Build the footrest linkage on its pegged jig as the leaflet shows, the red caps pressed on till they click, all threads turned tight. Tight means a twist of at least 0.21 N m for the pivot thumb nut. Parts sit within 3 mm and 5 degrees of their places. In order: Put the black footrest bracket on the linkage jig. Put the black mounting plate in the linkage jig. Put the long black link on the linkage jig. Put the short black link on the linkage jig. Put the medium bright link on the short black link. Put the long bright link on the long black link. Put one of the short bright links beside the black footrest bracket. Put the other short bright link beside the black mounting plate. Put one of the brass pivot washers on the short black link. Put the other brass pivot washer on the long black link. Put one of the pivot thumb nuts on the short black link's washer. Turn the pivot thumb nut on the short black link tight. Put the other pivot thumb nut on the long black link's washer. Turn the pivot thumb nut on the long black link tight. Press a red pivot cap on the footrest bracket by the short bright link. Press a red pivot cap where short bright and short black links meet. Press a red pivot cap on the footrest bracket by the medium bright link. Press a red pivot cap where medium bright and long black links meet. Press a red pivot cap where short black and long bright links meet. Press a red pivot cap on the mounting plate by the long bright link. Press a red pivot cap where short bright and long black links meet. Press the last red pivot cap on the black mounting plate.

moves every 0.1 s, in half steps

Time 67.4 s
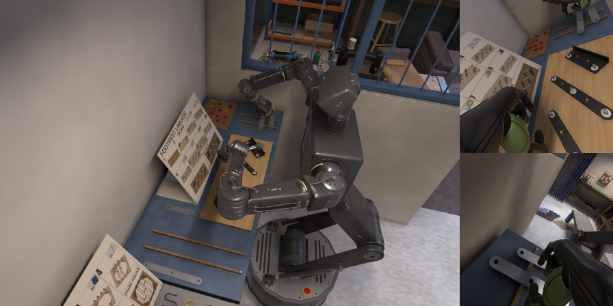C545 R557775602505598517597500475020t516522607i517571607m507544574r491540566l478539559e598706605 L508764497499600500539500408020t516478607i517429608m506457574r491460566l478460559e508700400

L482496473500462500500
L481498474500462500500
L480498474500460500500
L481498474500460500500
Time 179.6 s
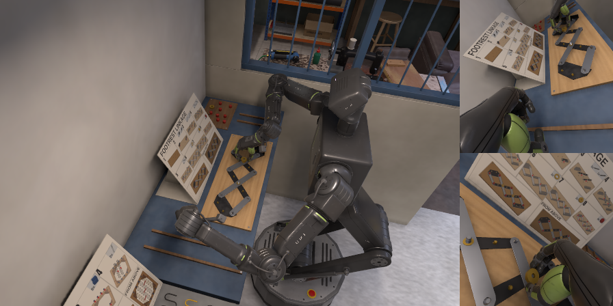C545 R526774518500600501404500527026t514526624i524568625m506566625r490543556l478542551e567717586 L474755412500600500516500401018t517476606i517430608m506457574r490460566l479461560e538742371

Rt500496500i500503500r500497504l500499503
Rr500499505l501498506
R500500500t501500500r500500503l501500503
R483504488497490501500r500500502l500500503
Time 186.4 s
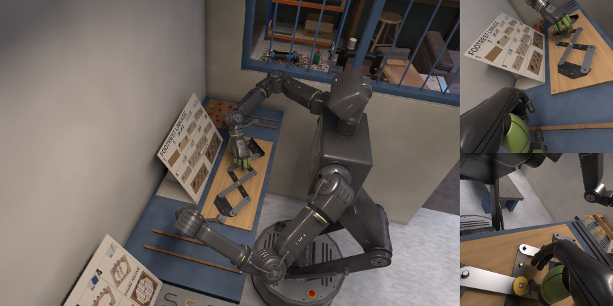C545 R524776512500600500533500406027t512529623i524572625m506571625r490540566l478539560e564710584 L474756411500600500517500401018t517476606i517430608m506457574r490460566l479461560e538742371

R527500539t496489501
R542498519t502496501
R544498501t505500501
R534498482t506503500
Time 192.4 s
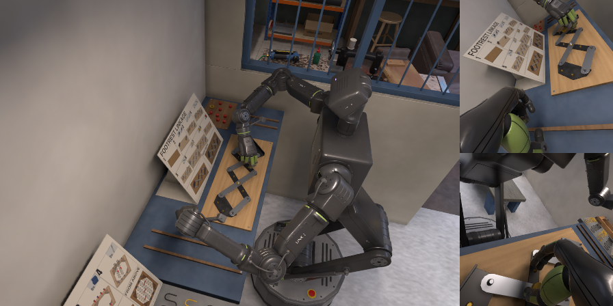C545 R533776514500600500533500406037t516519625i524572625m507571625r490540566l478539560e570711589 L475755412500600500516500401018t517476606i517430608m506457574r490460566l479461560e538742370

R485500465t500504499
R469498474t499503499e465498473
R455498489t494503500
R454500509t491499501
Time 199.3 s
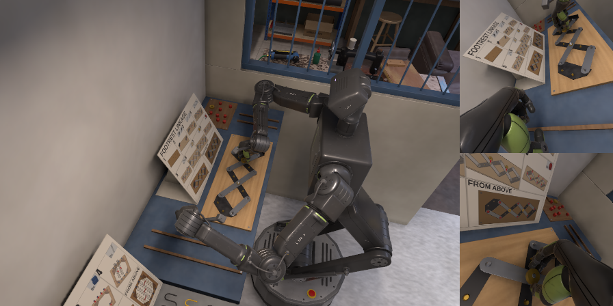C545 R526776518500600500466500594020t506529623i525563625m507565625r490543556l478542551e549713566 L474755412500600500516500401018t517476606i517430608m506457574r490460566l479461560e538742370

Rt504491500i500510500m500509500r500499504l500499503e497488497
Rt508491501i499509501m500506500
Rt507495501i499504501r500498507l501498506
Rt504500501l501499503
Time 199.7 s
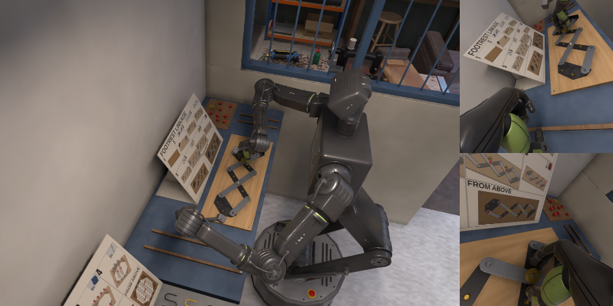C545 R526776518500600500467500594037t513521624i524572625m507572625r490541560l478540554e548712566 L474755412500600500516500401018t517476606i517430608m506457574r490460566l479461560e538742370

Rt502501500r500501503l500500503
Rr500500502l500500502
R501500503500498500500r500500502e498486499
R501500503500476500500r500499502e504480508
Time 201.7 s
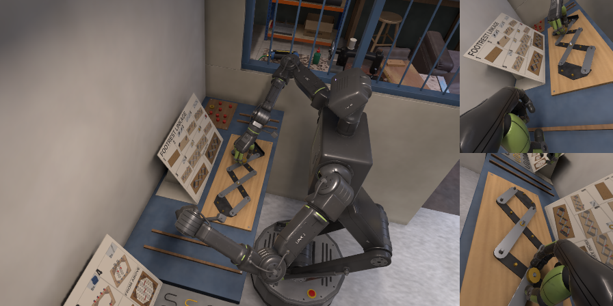C545 R527776518501600500428501431035t514522624i524571626m507572625r490541566l478539560e579695593 L474755412500600500516500401018t517476606i517430608m506457574r490460566l479461560e538742370

R499498502499450502500e486472486
R497498501501454503500e496506501
R503498499500462500500
R504498499498478499500
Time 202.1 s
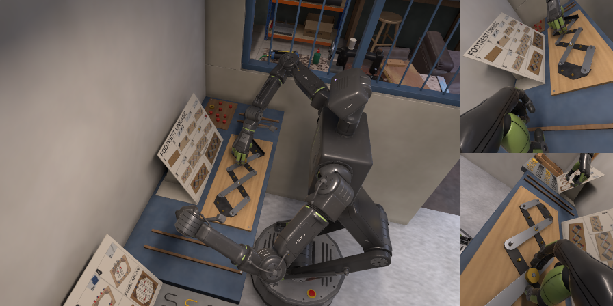C545 R526776518500600500454500411035t514522624i524571626m507572625r490541566l478539560e577694592 L474755412500600500516500401018t517476606i517430608m506457574r490460566l479461560e538742370

hold
hold
hold
hold
Rt501504500i500494500m500495500
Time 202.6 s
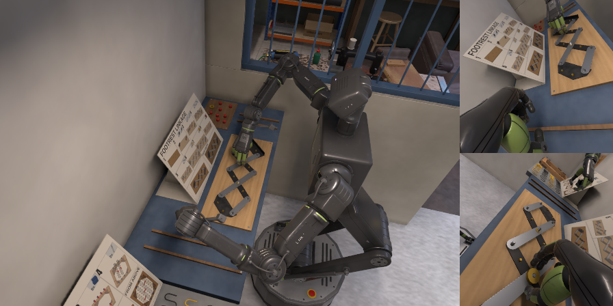C545 R526776518500600500457500410035t514522624i524571626m507572625r490541566l478539560e577694593 L474755412500600500516500401018t517476606i517430608m506457574r490460566l479461560e538742370

hold
Rt500504500i500494500m500495500e503510503
Rt500504500i500494500m500495500
Ri500494500m500495500
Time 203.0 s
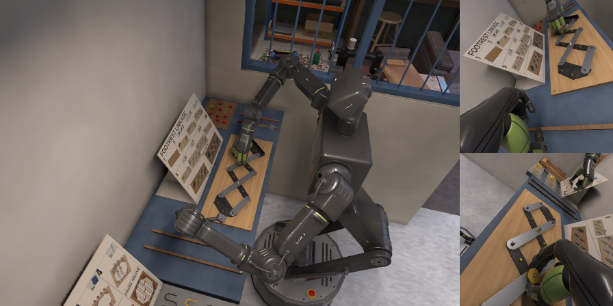C545 R526776518500600500457500410023t515527624i524564626m507565626r490541566l478539560e578696593 L474755412500600500516500401018t517476606i517430608m506457574r490460566l479461560e538742370

Rt500503501i500499500m500495500
Rt500505499i499495498m499497498
Rt502521493i498488495m499490495r500500498l501501498
Rt504535484i497481492m499483491r500500497
Rt505538481i496479491m499481490l501500497
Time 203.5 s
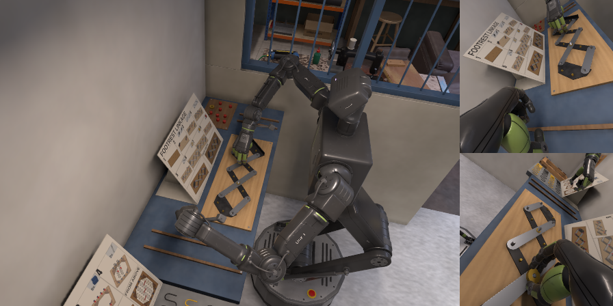C545 R526776518500600500457500410018t515530624i525561625m506564625r490541564l479540558e578696593 L474755412500600500516500401018t517476606i517430608m506457574r490460566l479461560e538742370

Rt504538482i496478492m499480491r500500497l500500498
Rr500500497l500500498
R502498501l501500498e503510503
Rt504538481i493481491m497480490r500500497l501501498e503512503
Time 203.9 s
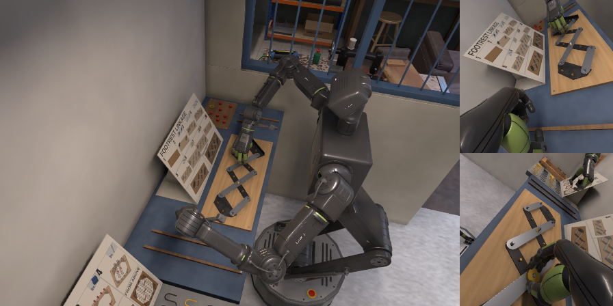C545 R526776518500600500457500410017t516530624i528559625m508563625r490540561l479540555e578697593 L474755412500600500516500401018t517476606i517430608m506457574r490460566l479461560e538742370

hold
Rt505538481r500501497l500500498
Rl500500498
hold
hold
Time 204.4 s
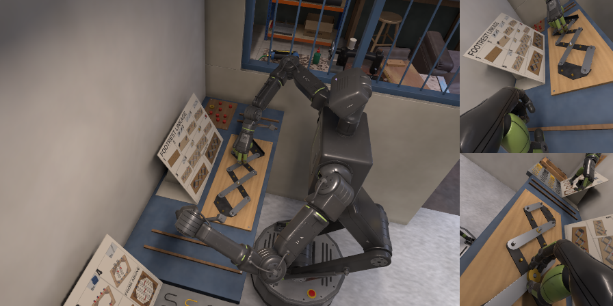C545 R527776518500600500457500410017t515530624i526560625m506564625r490541558l479540552e578697594 L475755412500600500516500401018t517476606i517430608m506457574r490460566l479461560e538742370

R499500502500524500500r500501499l500501499e504496501
R502500501500546500500e513508507
R502500501500558500500e521534514
R499500502500566500500m499478489r499501499l500501499
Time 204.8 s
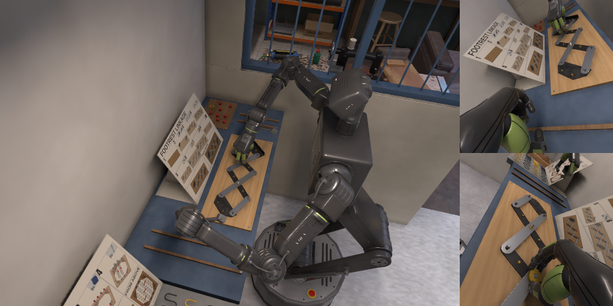C545 R527776518501600500435500424016t510531623i526558625m506565625r490542557l478541551e581700595 L475755412500600500516500401018t517476606i517430608m506457574r490460566l479461560e538741370

R499498502502572501500
R499498502502572501500t513534484i494483493m500479490
R497498503499562502500t516534484m501478489
R496496505499544502500t518535483i494482493m500477489
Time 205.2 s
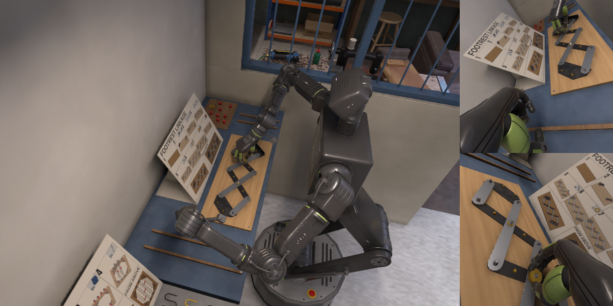C545 R527776518500600499407500463014t505532622i525558625m506565625r490543556l478542551e580708595 L474755412500600500517500401018t517476606i517430608m506457574r490460566l479461560e538741370

R498496506502532501500t519536483i495481492
R498496506502526501500t520537482i496481491
R501498503500492500500
hold
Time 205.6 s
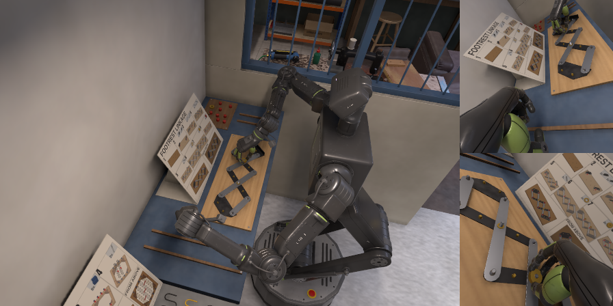C545 R527776517500600499404500474013t507532623i524558625m499562624r490543556l478542551e579710594 L474755412500600500516500401018t517476606i517430608m506457574r490460566l479461560e538741371

R503498503
Rt518537481i495479490
R502498501500502500500
Rt511524491i497486494m505486493
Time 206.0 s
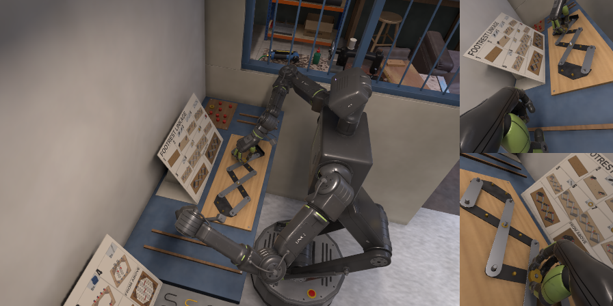C545 R527776517500600499405500470015t510531623i522560625m499562625r490543556l478542551e580710594 L474755412500600500516500401018t517476606i517430608m506457574r490460566l479461560e538741370

Rt501505499i501496499m501497499
Rt499499500i502501500m500501500
R502496501t499497500i501504500m498503500
Rt501493500i501509500m499507500r500499501l500499501
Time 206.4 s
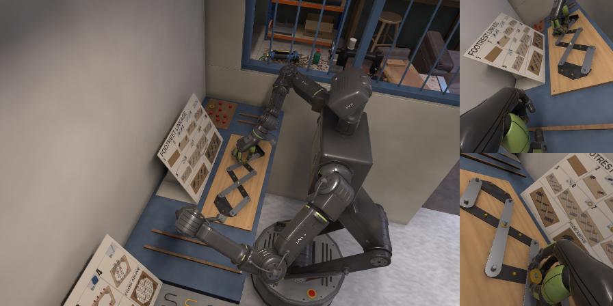C545 R527776518500600499404500471020t509528623i525561625m498564625r490543556l478542551e580710594 L474755412500600500516500401018t517476606i517430608m506457574r490460566l479461560e538741370

Rt504491500i500512500m503511500r501497503
Rt505494501i499509500m505507500r500498506l501498505
Rt504498501i499503500m505501500r500499504l501499503
Rm504498500r500500503l501499506
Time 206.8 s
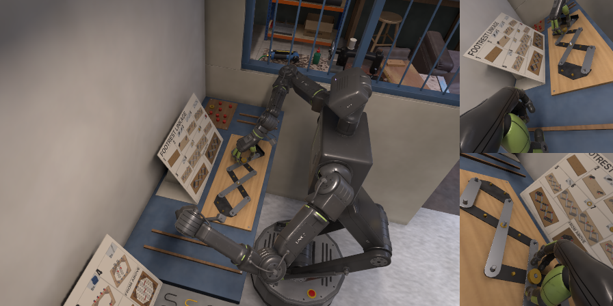C545 R527776518500600499404500471037t513521624i524572625m503573625r490540561l478540555e580710594 L474755412500600500516500401018t517476606i517430608m506457574r490460566l479461560e538741370

Rt501501500m503499500r500500502
Rt501501500r500500502l500499504
Rr500500502l500500502
Rm501500500r500500502l500500501
Rr500500502
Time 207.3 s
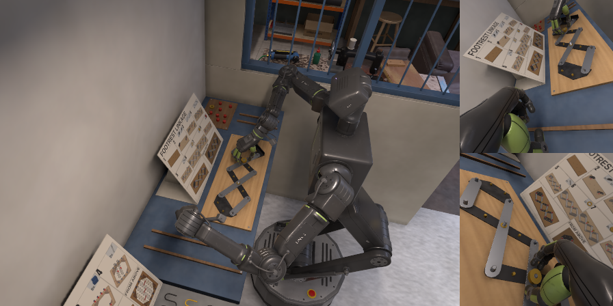C545 R527776518500600499404500471035t515522624i524571625m506572625r490540564l478539559e579710594 L474755412500600500516500401018t517476606i517430608m506457574r490460566l479461560e538741370

Rr500500502
hold
Ri499500500
R502478501t500501500i499499500m500499500
R501454504500502500500
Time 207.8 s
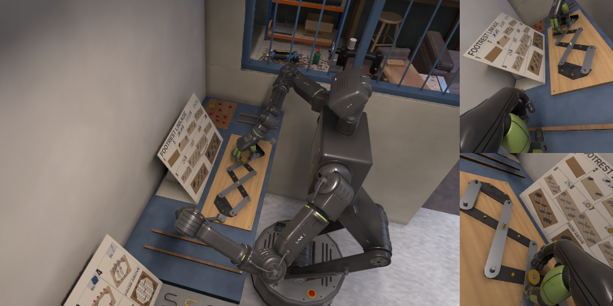C545 R527773518500600499404500471034t515522624i523571625m506571625r490540566l478539559e580709594 L474755412500600500516500401018t517476606i517430608m506457574r490460566l479461560e538741370

R491438525500508500500
R478436550500514500500
R467456575500516500500e548466521
R463480589500516500500e550484520
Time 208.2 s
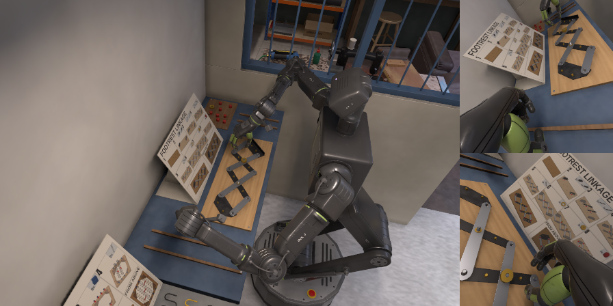C545 R521762530500600498402500481033t515523624i523570625m506571625r490540566l478539559e586702598 L475755412500600500516500401018t517476606i517430608m506457574r490460566l479461560e538741370

R462496597500518500500e544496513
R463500599502518501500
R464498597502518501500
R464498597500518500500
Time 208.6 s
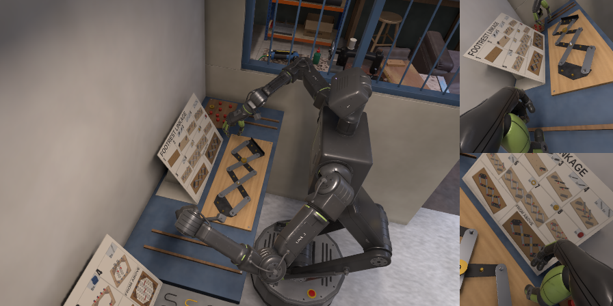C545 R513762551500600499400500494033t515523624i523570625m506571625r490540566l478539559e595702600 L474755412500600500516500401018t517476606i517430608m506457574r490460566l479461560e538741370

R464498597500518500500
R466498598502518501500
R466498596502518501500
R466498598502518501500
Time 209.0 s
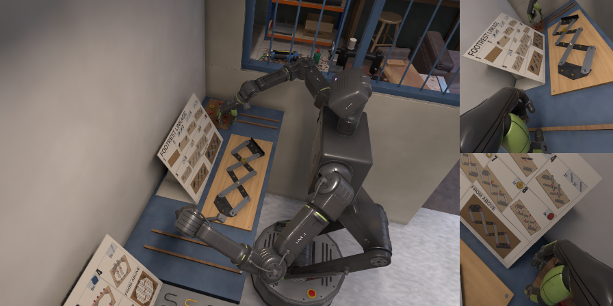C545 R506762572500600499400500507033t515523624i523570625m506571625r490540566l478539559e599702601 L474755412500600500516500401018t517476606i517430608m506457574r490460566l479461560e538741370

R466498598502518501500e492494497
R466498596502518501500
R464496596502518501500
R466496598502518501500
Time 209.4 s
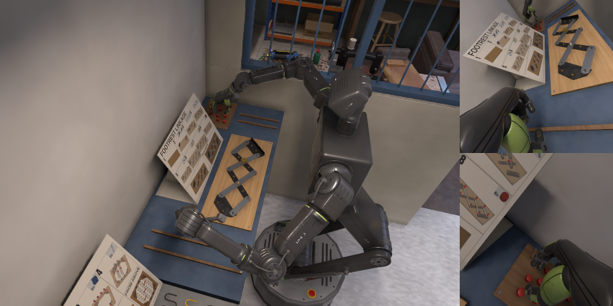C545 R498762593500600500402501520033t515523624i523570625m506571625r490540566l478539559e596702601 L474755412500600500516500401018t517476606i517430608m506457574r490460566l479461560e538741370

R467496599502516501500
R468498597502512501500
R468498597
R473500596501502503500e455508482
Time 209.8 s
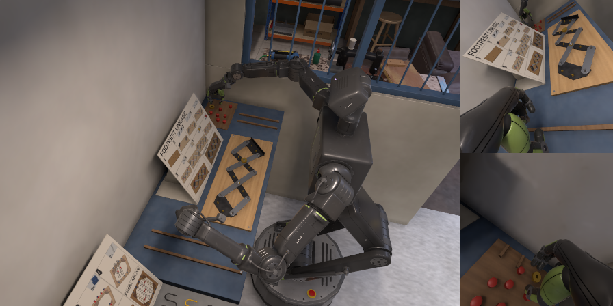C545 R491763615501600500404501527033t515523624i523570625m506571625r490540566l478539559e589703599 L474755412500600500516500401018t517476606i517430608m506457574r490460566l479461560e538741370

R480514582e457512485
R487534561
R494544534
R500538513
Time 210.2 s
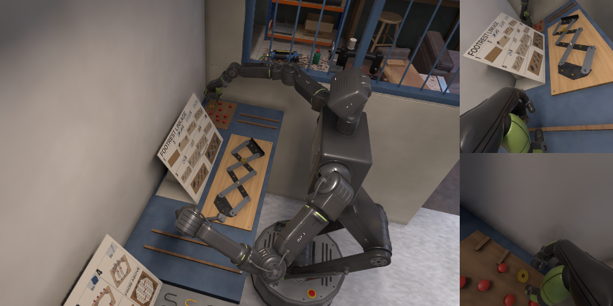C545 R488770626500600500404500527033t515523624i523570625m506571625r490540566l478539559e582707596 L474755412500600500516500401018t517476606i517430608m506457574r490460566l479461560e538741370

R502524501
R503508499
hold
hold
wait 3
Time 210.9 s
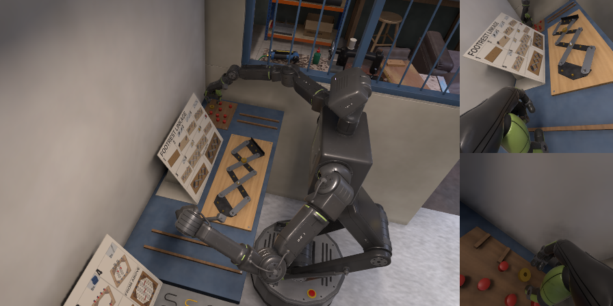C545 R488772626500600500404500527033t515523624i523570625m506571625r490540566l478539559e581709595 L474755412500600500516500401018t517476606i517430608m506457574r490460566l479461560e538741370

R501496498
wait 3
R498514493
R493532489
R493534491
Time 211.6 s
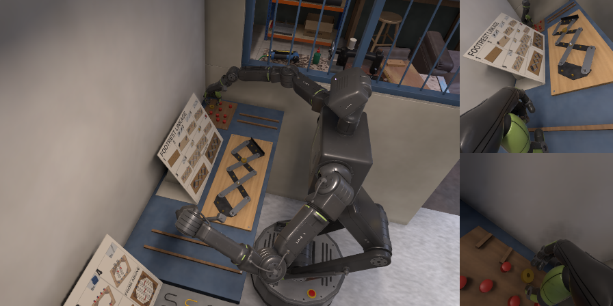C545 R487776625500600500404500527033t515523624i523570625m506571625r490540566l478539559e580711594 L475755412500600500516500401018t517476606i517430608m506457574r490460566l479461560e538741370

R498524495
R503512499
hold
hold
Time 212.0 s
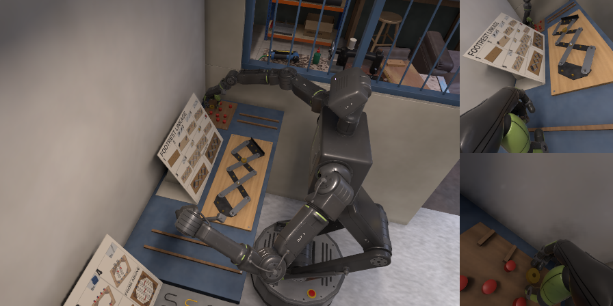C545 R487779625500600500404500527033t515523624i523570625m506571625r490540566l478539559e579713594 L475755412500600500516500401018t517476606i517430608m506457574r490460566l479461560e538741370

hold
Rt500505500i500495500m500496500
hold
Ri500495500m500495500
Rt500504500i500495500m500495500
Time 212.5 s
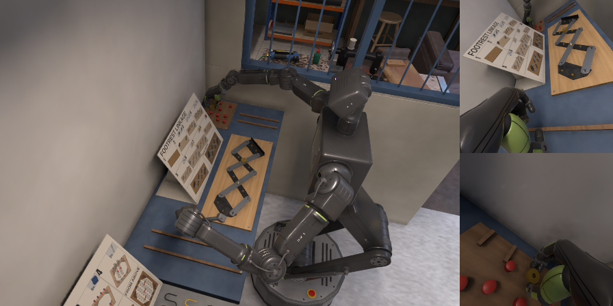C545 R487779625500600500404500527024t515527624i523566625m506567625r490540566l478539559e579713594 L474755412500600500516500401018t517476606i517430608m506457574r490460566l479461560e538741370

Rt500504500i500495500m500495500
Rt500502500i500499500m500499500
Rt501509497i500497498m500497498r500500498l501500499
Rt502516495i499494498m500494497r500500497l501500497
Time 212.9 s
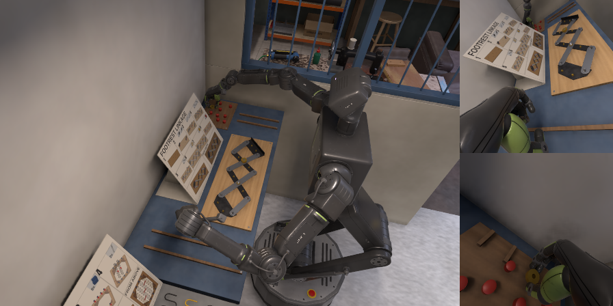C545 R487779625500600500404500527022t515528625i524564625m506565625r490540566l479539559e579713594 L474755412500600500516500401018t517476606i517430608m506457574r490460566l479461560e538741370

R501496498t502517495i499492498m500493497
R501486498m499491497r500500497l501500497
R503470497i499491498r500500497
R505448493l500500498
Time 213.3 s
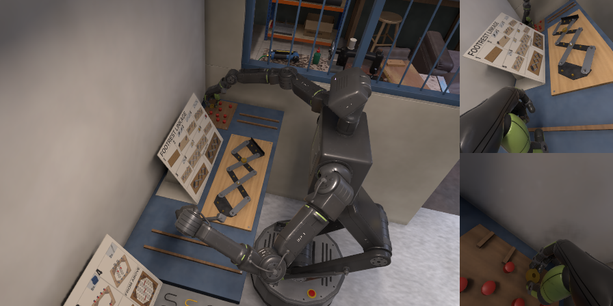C545 R487777625500600500404500527019t515530624i524563626m506564625r490540562l479539556e580711594 L474755412500600500516500401018t517476606i517430608m506457574r490460566l479461560e538741370

R508430484t501516495i498492497m500492497r500500497l500500498
R516426459e534456518
R528436433r500501497l500501498e547454518
R535462413
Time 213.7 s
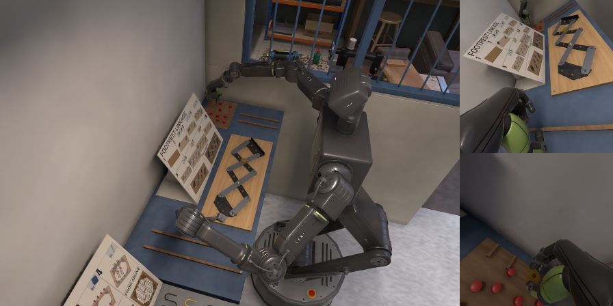C545 R490763617499600500404499527019t515530624i523563625m506564625r490540559l479540553e587703598 L474755412500600500516500401018t517476606i517430608m506457574r490460566l479461560e538741370

R539484401499500497500
R538496399499498497500r500501499l500501498
R534498397498494499500
R530498396498490499500
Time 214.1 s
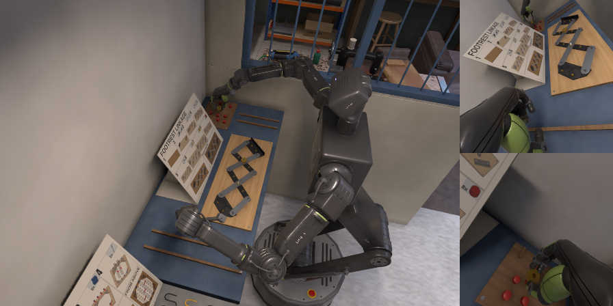C545 R497761595500600500403500526019t515530624i523563625m506564625r490541557l478541551e595701600 L475755412500600500516500401018t517476606i517430608m506457574r490460566l479461560e538741370

R530498396498486499500t500516495r499501499
R528498395500486500500
R528498395500486500500e489490496
R526498397499486497500e484492497
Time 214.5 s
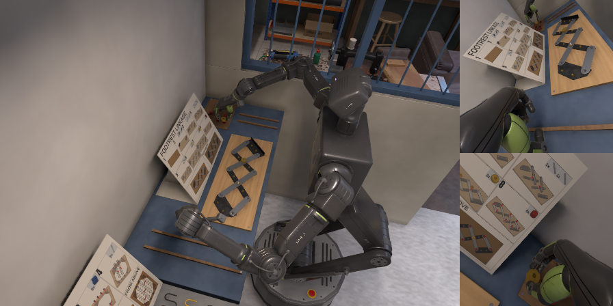C545 R503761573499600500401499516019t515530624i523563625m506564625r490542556l478541551e596701600 L475755412500600500516500401018t517476606i517430608m506457574r490460566l479461560e538741370

R526498397499486497500e477494494
R526500397500486500500
R526498397500484500500
R526498397498486499500
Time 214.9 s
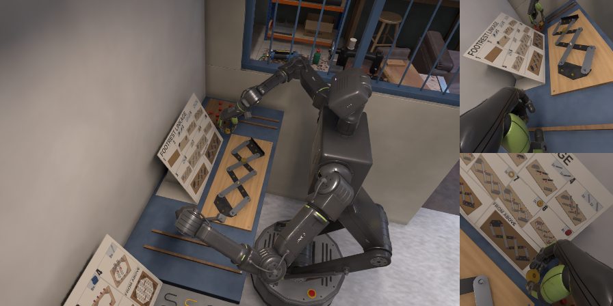C545 R508761551500600500400500505019t515530624i523563625m506564625r490542556l478541551e590700599 L474755412500600500516500401018t517476606i517430608m506457574r490460566l479461560e538741370

R524498396498486499500
R524498396500486500500e443494476
R524498396500486500500e435492467
R522498395500486500500e432494464
